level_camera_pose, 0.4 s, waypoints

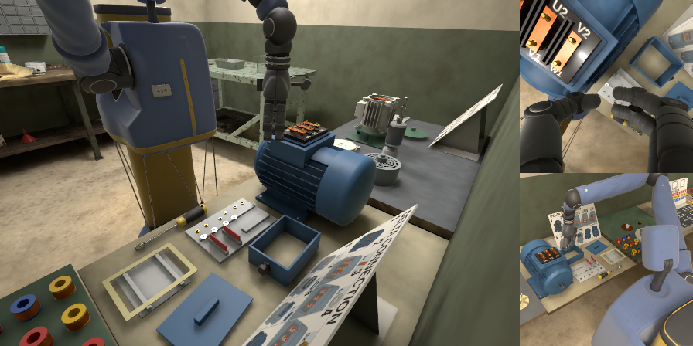R 45 273 670, 0 100 1, -9 1 -100, 16, tips 0 -20 159, 15 18 160, -15 19 160. Camera 534, 1 51 86, 100 -2 0
R511568417500600501491501400016t500500500i500500500m500500500

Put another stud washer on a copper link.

R489599403499600500490500401016
